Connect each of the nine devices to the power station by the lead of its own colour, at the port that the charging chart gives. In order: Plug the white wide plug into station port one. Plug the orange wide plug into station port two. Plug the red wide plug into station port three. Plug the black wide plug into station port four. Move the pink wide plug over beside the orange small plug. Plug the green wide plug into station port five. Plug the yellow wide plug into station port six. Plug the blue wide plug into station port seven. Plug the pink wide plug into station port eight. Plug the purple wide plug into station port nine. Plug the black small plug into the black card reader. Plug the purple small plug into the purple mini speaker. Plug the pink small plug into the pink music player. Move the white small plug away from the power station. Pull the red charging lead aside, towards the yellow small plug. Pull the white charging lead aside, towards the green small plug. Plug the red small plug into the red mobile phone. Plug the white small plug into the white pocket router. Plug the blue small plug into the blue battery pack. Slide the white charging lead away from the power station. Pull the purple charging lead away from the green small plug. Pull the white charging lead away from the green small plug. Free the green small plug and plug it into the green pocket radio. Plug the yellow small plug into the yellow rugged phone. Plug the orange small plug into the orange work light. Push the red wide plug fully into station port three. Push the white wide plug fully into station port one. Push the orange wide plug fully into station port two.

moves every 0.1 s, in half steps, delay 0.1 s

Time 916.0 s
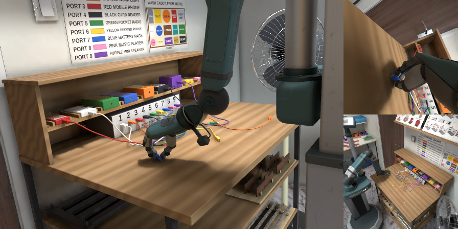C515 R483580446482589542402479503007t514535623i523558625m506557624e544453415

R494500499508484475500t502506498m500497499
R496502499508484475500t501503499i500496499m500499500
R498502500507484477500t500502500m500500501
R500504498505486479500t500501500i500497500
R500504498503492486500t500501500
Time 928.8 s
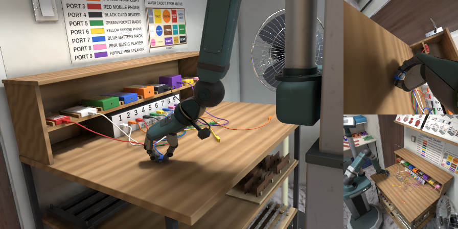C515 R485581442490593536401488505009t514536623i523561624m506560624e545451413

hold
hold
R497494512499502498500
R492486527499504496500
R484490543497508495500t501505499
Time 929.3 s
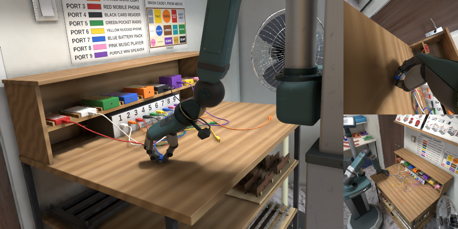C515 R485580443492593535401489506008t515537623i524561624m506559624e546450414

R482500549491512494500t500502500m500499500
R487506540481522495500
R493506523470532497500
R499504514463542502500t500504499
R500506510462548505500t500506498i500498500m500499500
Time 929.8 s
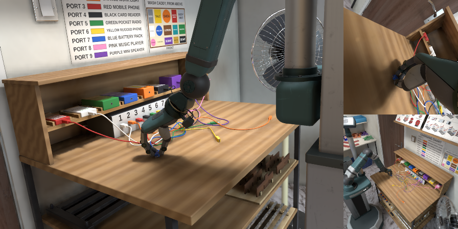C515 R482580451500598520404495526008t515536623i523560624m506558624e546451418

R501506506464548512500t500507498m500498500
R503508503467548517500t500508498i500498500m500497500
R505508503472548524500t501507498
R506510501474548531500t503502499i500501500m499497499
R504510499477544538500t502500500
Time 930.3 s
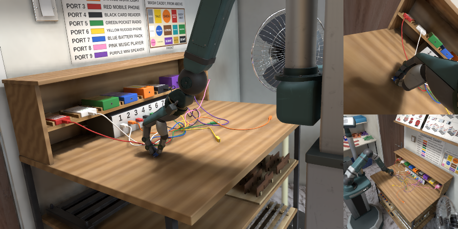C515 R481579452489599494421495562005t513539623i523557624m507560625e547451419

R505510497478542542500
R503510497481538545500
R499510494482534549500
R496512493483528554500
R494512492487524556500
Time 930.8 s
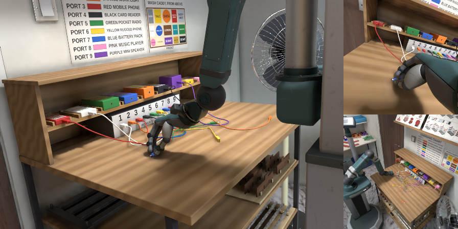C515 R480579452450585487452485587007t515537623i523559624m506559624e545456422

R492514492489518557500m500499500
R486514491491512555500t499501500
R474512488494506544500t498501500
R464508487496500528500t499501500m500498500
R463506489497498514500t499502499m500497499
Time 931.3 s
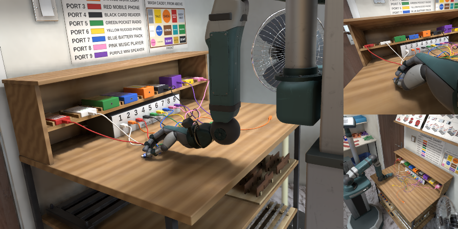C515 R474580450414550489474476594006t516539623i523559624m506560624e537476424

R469504491499496506500t500503499i500499500m500496499
R481502494t499504499i500498500m500495499
Rt499505499
Rm500495498
Rt499505499i499498500m500494498
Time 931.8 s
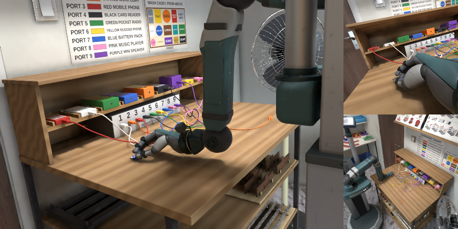C515 R469580448412547487474476594003t518540623i523557624m506560625e536478422

hold
Rm499495498
Rt498497500i501504500m499499499
Rt497489501i501509501m500505500
Rt497485501i501511501m500507500
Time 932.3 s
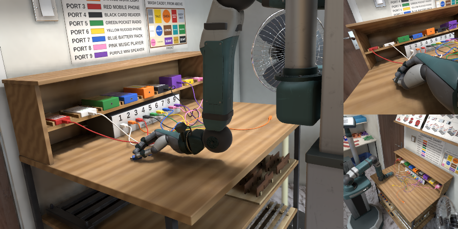C515 R469580448412547487474476594004t518540623i523557624m506560625e536478422

Rt497486501m500508500
R500500500t499492501m500504500
Rt500498500
hold
R502496500t499499500
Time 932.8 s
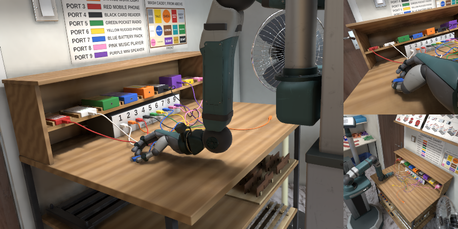C515 R469580448413547487474476594026t516526624i524567625m506568625e536478422

R504486501t499499501
R518474502502502499500t500504500i500496500m500496500
R541466508503504495500
R557466511504506491500t500505500i500496500m500496500
R557474509506506491500t500503500i500499500m500499500
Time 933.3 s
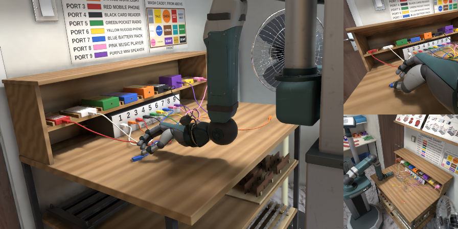C515 R476574450414550490475475594019t515530624i524563625m506564625e539470424

R543484508i500499500m500498500
R522494503t500502500i500498500
R506498501500500498500t500501500i500499500
Rt500504499i500499500m500499500
R500500500500500500500t500499500i500501500
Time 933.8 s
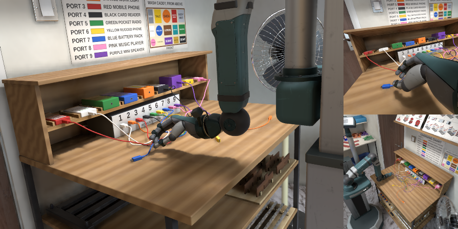C515 R482572451415553493476474594015t515532624i524562625m506562625e542466425

hold
hold
Rm500501500
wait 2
R484502500493500496500
R465506502485500492500
